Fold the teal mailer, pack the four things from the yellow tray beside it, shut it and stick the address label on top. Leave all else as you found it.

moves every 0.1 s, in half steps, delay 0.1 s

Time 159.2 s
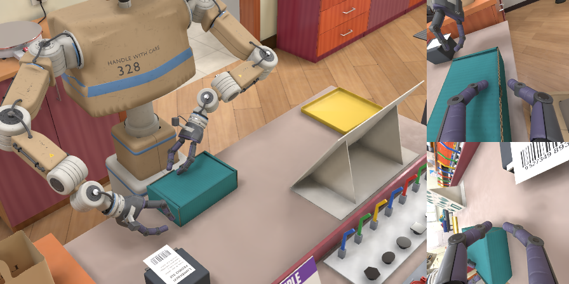C536 R455740486580559514445580476019t500481646i500517646e355676511 L459741545454560435434527571034t500526646i500475647e530700631

R469498463509556457500
R470504459508558455500
R473506455507558457500
R476508452507556457500 Li500503500
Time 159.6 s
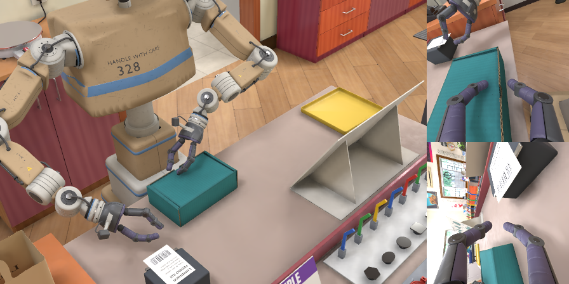C536 R449739477592536486463593497019t500481646i500517646e344684516 L459741545454560435434527571034t500526646i500475646e530700631

R479510453507552459500
R485508472504536472500
R495504493503516488500
hold
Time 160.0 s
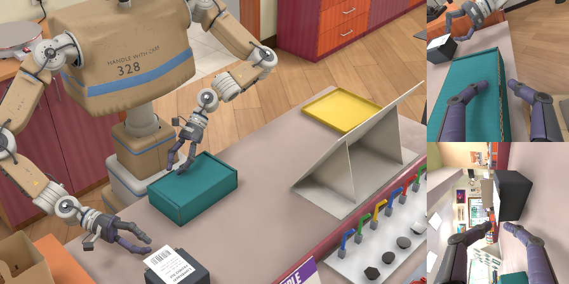C536 R444740467589513456490599510019t500482646i500517646e344696522 L459741545454560435435527571034t500526646i500475646e530700631

hold
hold
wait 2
R503498503
hold
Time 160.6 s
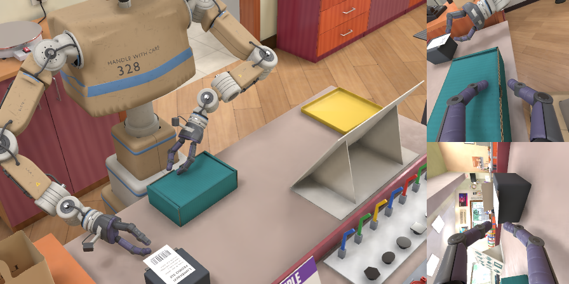C536 R445740467588513455491599510019t500482646i500517646e344697523 L459741545454560435435527571034t500526646i500475646e530700631

hold
R501496504
hold
R507496497
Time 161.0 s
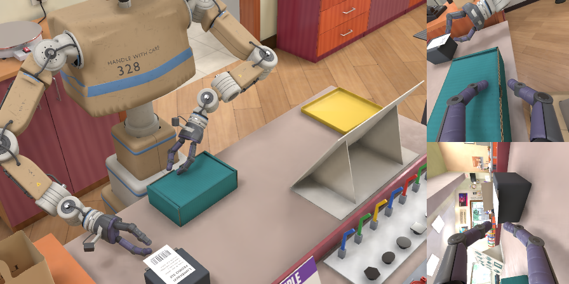C536 R445740467588513455491599510019t500482646i500517646e345697523 L459741545454560435435527571034t500526646i500475646e530700631

R516496485
R525496477
R528496473 Li500502500
R525496479
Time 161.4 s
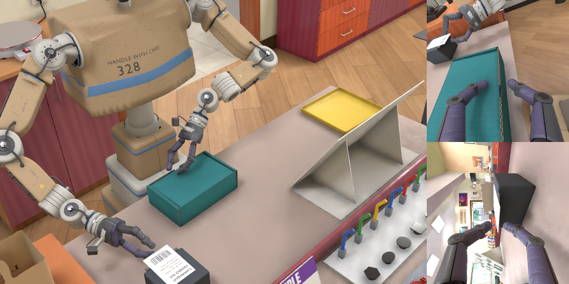C536 R450740463589513455491599510019t500482646i500517646e350698521 L459741545454560435435527571034t500526646i500475646e530700631

R512496490 Li500502501
hold
hold
hold
hold
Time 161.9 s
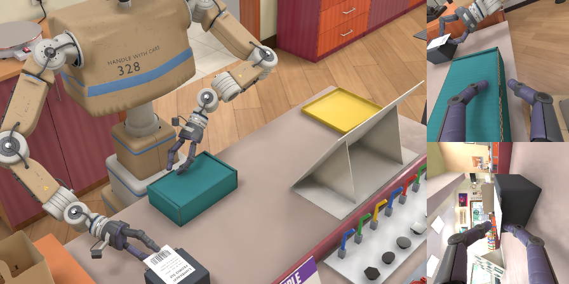C536 R451740461588513455491599510019t500482646i500517646e352699521 L459741545454560435434527571034t500526646i500475647e530700631

hold
R500496502 Li500502500
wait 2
R500496502t500504500i500496500
hold
R500496502t500504500
Rt500504500i500496500
Rt500504500i500496500 Li500501500
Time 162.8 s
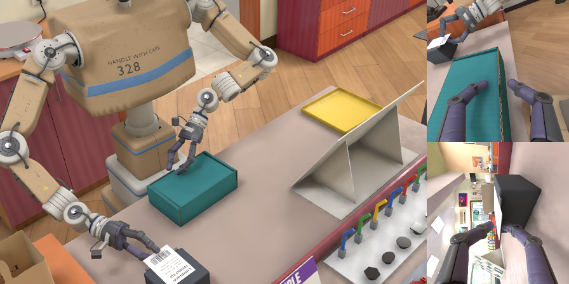C536 R451740461588513455491599510011t500486646i500514646e352699521 L459741545454560435434527571034t500526646i500475647e530700631

Rt500504500i500496500
Rt500504500i500496500
Rt500504500i500496500
Rt500504500i500496500
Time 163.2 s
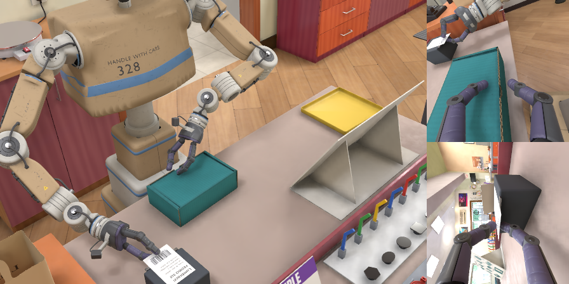C536 R451740461588513455491599510001t500491646i500509646e352699521 L459741545454560435435527571034t500526646i500474646e530700631

Rt500504500i500496500
R500494502t500502499i500497499 L500502502
R499486504t500505497i500491496 L500500502
R497478505498502500500t500509495i500485492 L500496502
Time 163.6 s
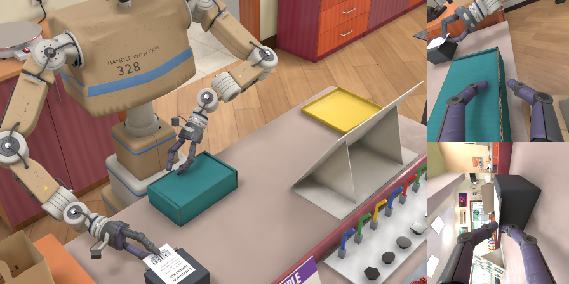C536 R451740461588513455491599510000t500493646i500508647e351698521 L459741545454560435435527571034t500526646i500474646e530700631

R492468510497502497500i500485492 L500494502
R486462516497500497500t500510496i500485493 L500490502
R486454519497498497500 L499482504
R485456521497500497500 L499470504i500499500
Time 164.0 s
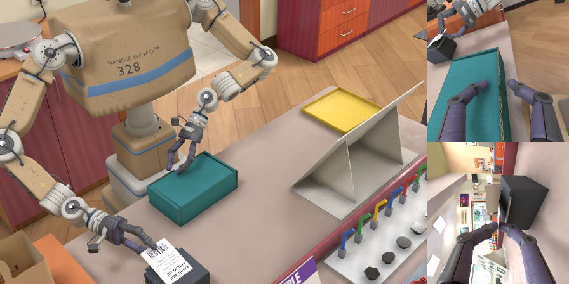C536 R449735462588511454492599509000t500494645i500506646e348696521 L458741545454561435435526571033t500526646i500475647e530699631

R482464525 L502452502
R483476523 L502450502
R489486514 L500468502
hold
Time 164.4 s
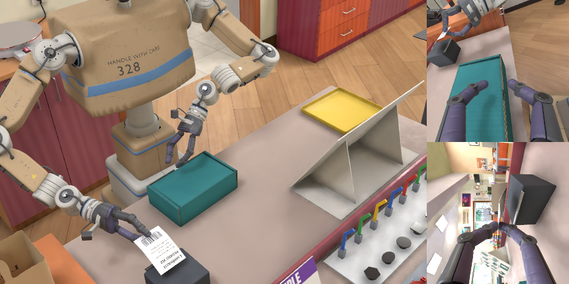C536 R445728467588510454493599508000t500494646i500506646e341691521 L459732545454560435435526571034t500526646i500475647e532695628

hold
L502498502
hold
R496494520502498500500t500513493i500481490 L504492501t500496500i500505500
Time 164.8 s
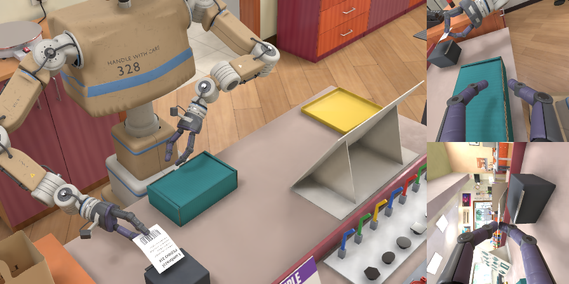C536 R445728467588510454493599508000t500494646i500506646e341691521 L458732545454561435435526571034t500526646i500475647e531695628

R485490568505498503500t500517490i500475485 L514472491504500501500
R475488615509498508500i500474484 L528458475508504500500t500496500i500505500e508448471
R476488632508498510500t500517490 L546466459515508499500t500496500i500505500e504434462
R485488630508498510500 L565484446520510500500t500496500i500505500
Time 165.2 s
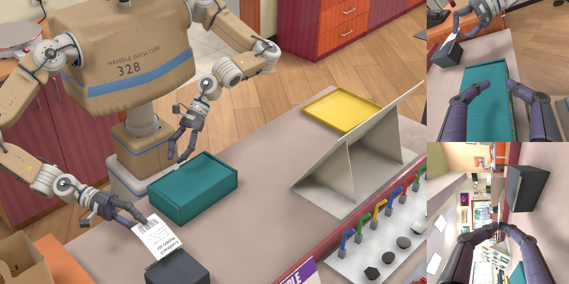C536 R443727479588514455490599511000t500495645i500506646e334688523 L461728542453562437435524572026t500522646i500479647e532690626

R498492622510498508500t500517491 L577492439524510501500t500496500i500505500
R510496615510498508500 L573494444526510502500t500496500i500505500
R522498609510498508500e516528501 L554496458522508501500t500496500i500505500
R528500606510498508500 L527502471516506501500t500496500i500505500
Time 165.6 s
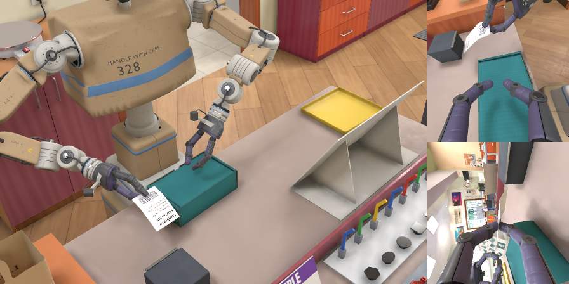C536 R442726506587524457483597519000t500495645i500506646e331689526 L476726530448572454442509581014t500516646i500485647e527674613

R535500604510498508500 L500520473510502500500t500496500i500505500
R541504597509498508500 L485530476t500496500i500505500
R548506582507498508500 L486522487t500496500i500505500
R554508573507498508500 Lt500496501i500506500
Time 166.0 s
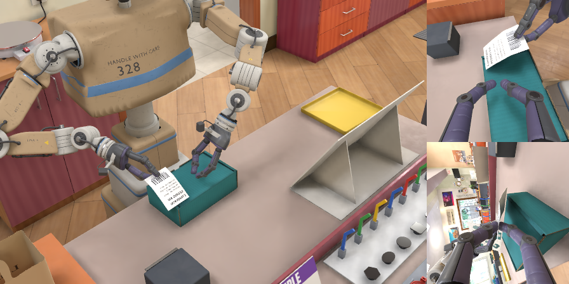C536 R450727526586532460477594525000t500495645i500506646e341704530 L476730524447574460443504582003t500511646i500491647e519672607

R556508563 Lt500496501
R550512554e567564541 L499498504498500500500t500495500
R530518533 Lt500495498i500508497
R511522515 L500502502i500506497
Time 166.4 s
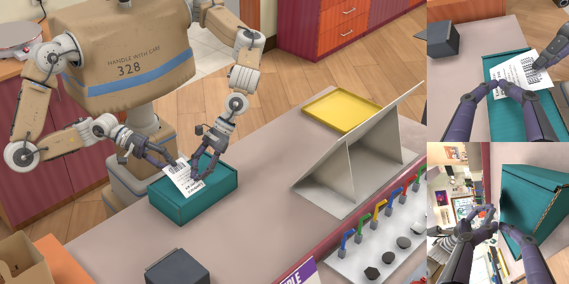C536 R459729536585535462474593527000t500495645i500506646e351716537 L476731524447574459443505582000t500508647i500494648e519672607

R503514505 L500518502
L499528504t500496498i500506497
L499520506i500507497
Li500506497
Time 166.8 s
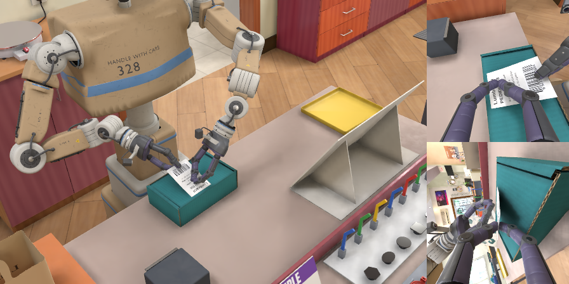C536 R461733538585535462474593527000t500495645i500506646e353718538 L476735524447574459443505582000t500507646i500495647e518674607

hold
R499498504
Rt500511494i500482491 L499502504t500497498
R499496504t500503499i500496498 L499514504
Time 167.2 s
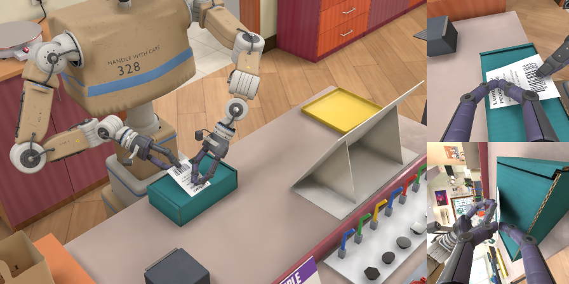C536 R461733538585535462474593527000t500495645i500506646e353718538 L476735524447574459443505582000t500507646i500495647e518675607

Rt500498500i500501500 L497522503i500505498
Rt500497500i500504500 L497518503
R499494504t500493500i500506500 L499512504i500506497
R500492502t500492500i500508500 Lt500490495i500517491
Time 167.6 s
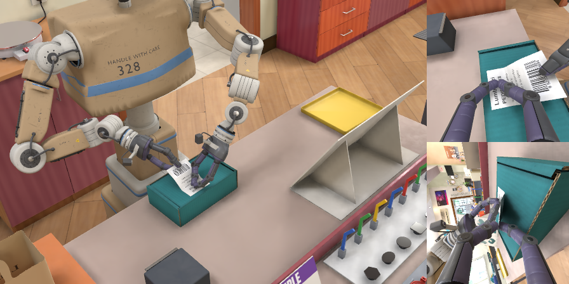C536 R461732538585535462474593527000t500492645i500509646e353718538 L475738524447574459443505582000t500507645i500495647e517676607

R502492502i500508500 Lt500483491i500526484
R500492502i500506500 L502510502t500481490i500528483
R499492504 Lt500482491
hold
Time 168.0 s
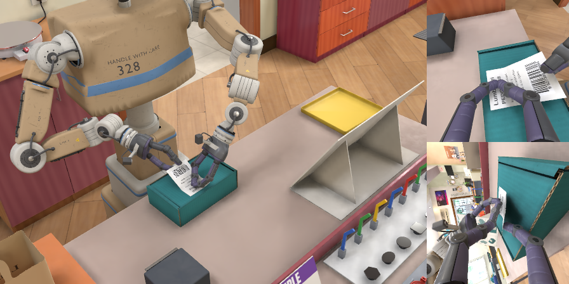C536 R461732538585535462474593527016t500485645i500517646e353718538 L475738524446574459443505582000t500506644i500496646e517676607

R499494506t500500501i500499500 Lt500481491
R497494505i500498500
Ri500497500
R499496506i500496499 L502510502
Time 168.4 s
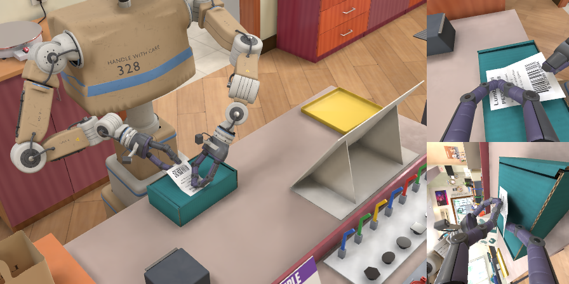C536 R460731538585535462474593527019t500485646i500520648e353718539 L475738524446574459444504582000t500506645i500496646e516676606

R499496506i500495499
Ri500495499
Ri500495498
R497496505i500495498
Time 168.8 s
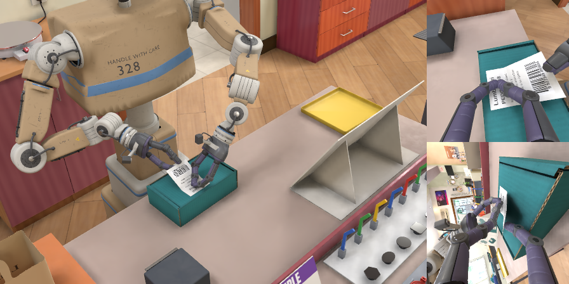C536 R460731538585535462474593527016t500485646i500518648e353718539 L475738524446574459444504582000t500506645i500495646e517676607

Ri500495498
hold
Ri500495498
hold
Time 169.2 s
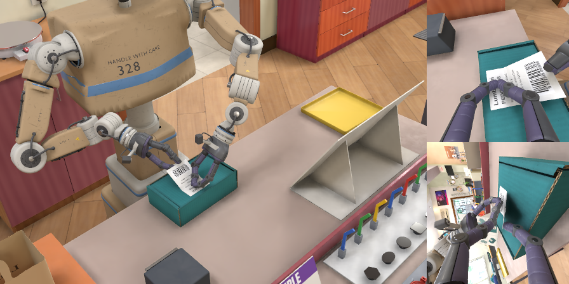C536 R460731538585535462474593527015t500485646i500517647e353718539 L475738524446574459444504582000t500506645i500495646e517676607

Ri500495498
hold
Ri500495498
Ri500499500
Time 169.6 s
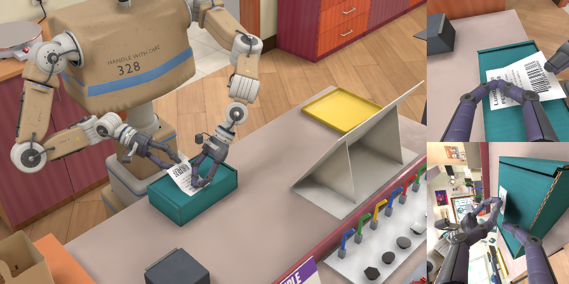C536 R460731539586535462474593527011t500485646i500513646e353718539 L475738524446574459443505582000t500506645i500495646e517676606

R500496502i500502501
Ri500503501
hold
hold
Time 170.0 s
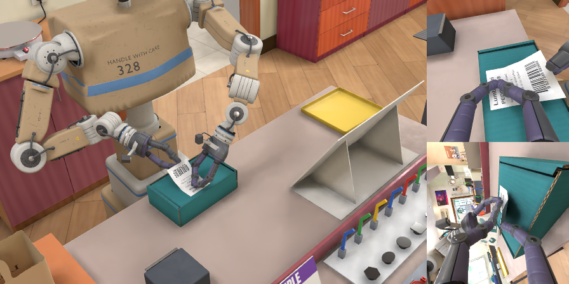C536 R460730539585535462474593527012t500485646i500514646e353718539 L475738524446574459443505582000t500505645i500495646e516676606

R489494504500494500500 L502496502t500483491i500527484
R476492505500488500500 L501482504t500492495i500515491
R458492495498482500500 L496468507502500500500t500506499i500497498
R442494484498478500500 L486462516503500503500t500513501i500486500
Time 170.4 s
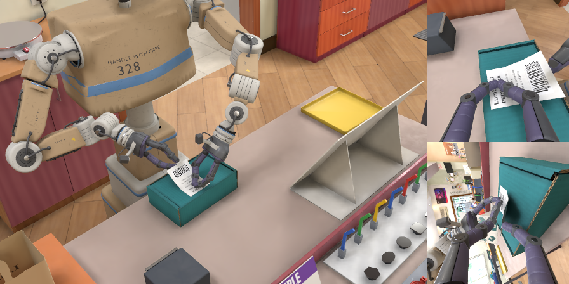C536 R458730539587535465473593526013t500485646i500515646e349715536 L476738524447574459443504582000t500506645i500495646e517676607

R429494466500480500500 L473472531505500505500t500512501i500486501
R426496453502486500500 L465486541505500505500i500489502
R430492444502496500500 L464506545507500508500t500503501e519520518
R437486440500506500500 L469520540507500508500
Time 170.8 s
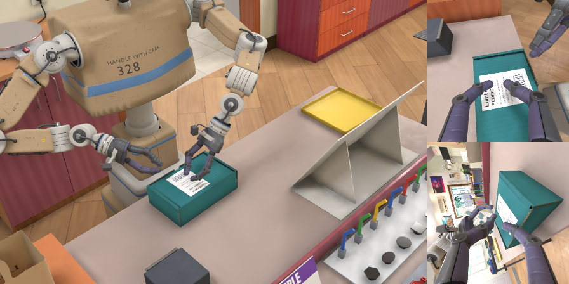C536 R443729531591535476470593522013t500485646i500515646e328687527 L470732529445574461443500582020t500519646i500482646e522677610

R442484438500512500500 L480528526505500505500
R444484439500512500500 L491526512503500503500
R442484438500512500500 L497524505
R442482438498512500500 L499518504
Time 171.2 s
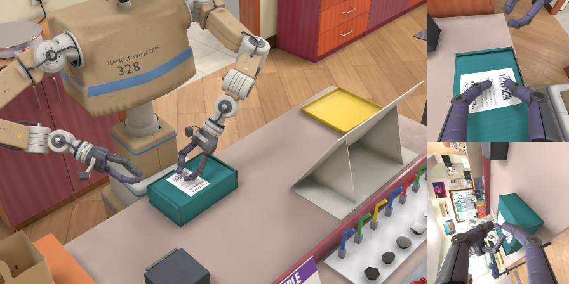C536 R431726517589535470472593525013t500485646i500515646e320673530 L466738534442573464443495582021t500520646i500481647e521681611

R441484440498512500500 L501514506497500497500
R447484444500512500500 L501514506495500495500
R465490462 L500512508494500491500i500497502
R488494487500504500500 L500512508494500489500
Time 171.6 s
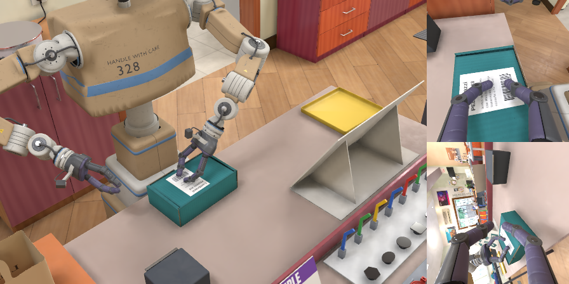C536 R420724506586535463474593527013t500485646i500515646e316665532 L466739533443573461443499582019t500520646i500483645e522682612

L503512507496500491500i500496502
hold
Lt500502501
hold
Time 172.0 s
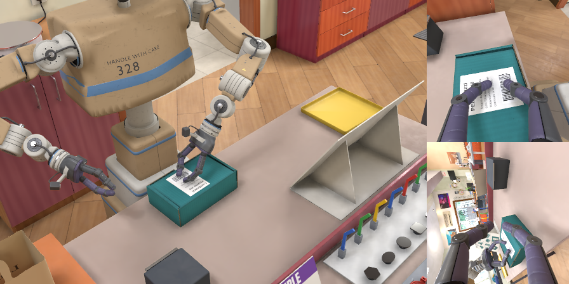C536 R419724504586535462475593528013t500485646i500515646e315664533 L466739534446573459443504582020t500518646i500482646e523683613

Lt500503501
hold
Rt500488500i500512500 L503510505t500516501i500484501
Rt500479500i500521500 L503508505t500528500i500471500
L503502507t500531499i500469499
L503500507t500526499i500473499
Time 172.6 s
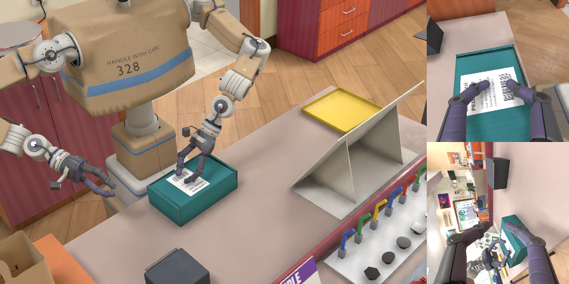C536 R419724504586535462475593527042t500470647i500528647e315664533 L466739534446574459443504582049t500534646i500468646e523682613

L502494502t500508500i500480499
L500486502t500497501i500489499
L507472514t500493501i500502500
L522458533t500492501i500512501
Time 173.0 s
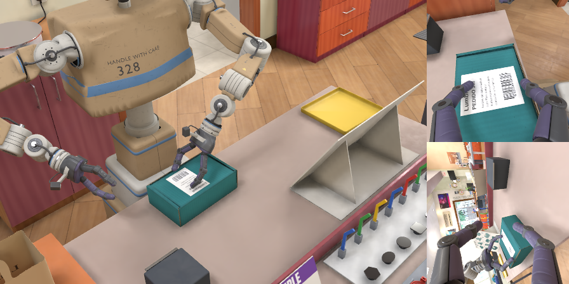C536 R419724504586535462475593528055t500464646i500535647e315664533 L466737534447574459443504582084t500546646i500446645e524681614

L534452552i500514501
L541456564t500497500
L546464571e555486557
L552468581
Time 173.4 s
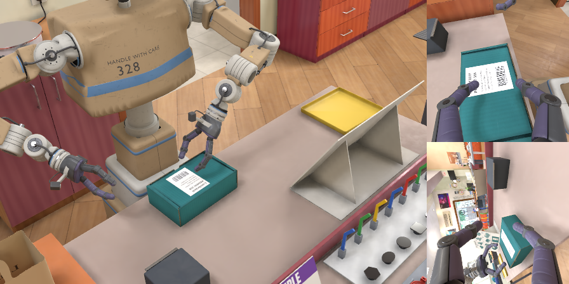C536 R419723504586535462475593527055t500464646i500536647e315664533 L472730542447574459442505582065t500540646i500459646e532680620

L558470590
L565474598i500501500
L572480603
L576484612
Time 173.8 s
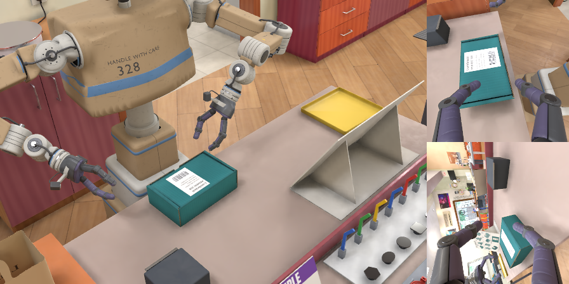C536 R419723504586535462475593527055t500464646i500536647e315664533 L486724562448574458442505582062t500540646i500460646e547678642

L562490593
L532494550
hold
hold
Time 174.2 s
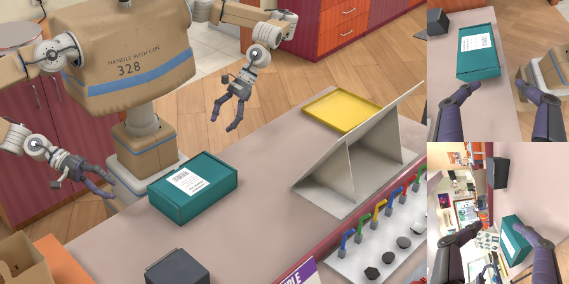C536 R419723505586535462475593527055t500464646i500536647e315664533 L496722577447574459443505582062t500540646i500461646e550677655

hold
L499498504
hold
hold
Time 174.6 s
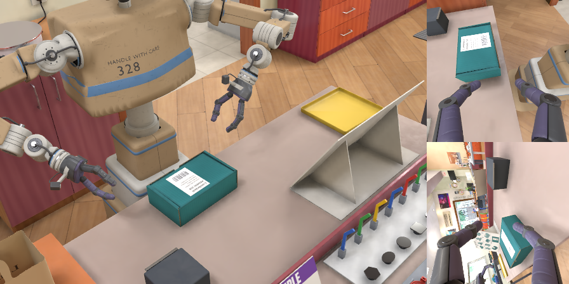C536 R419724504586535462475593527055t500464646i500536647e315664533 L496722576447574459443504582062t500540646i500461646e550677655

hold
hold
hold
hold
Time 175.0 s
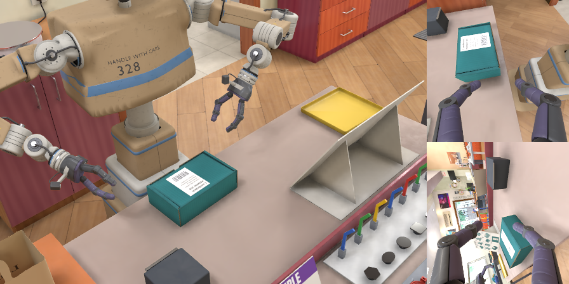C536 R419724504586535462475593527055t500464646i500536647e315664533 L496722576447574459443504582062t500540646i500461646e550677655

hold
hold
hold
hold
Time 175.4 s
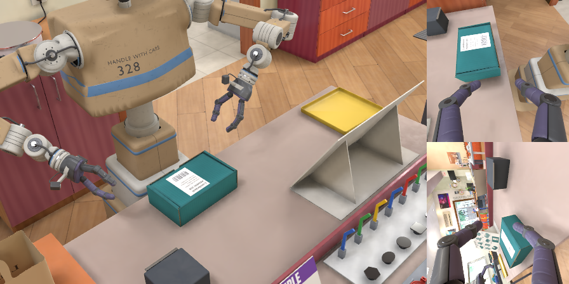C536 R419724504586535462475593527055t500464646i500536647e315664533 L496722576447574459443504582062t500540646i500461646e550677655

done
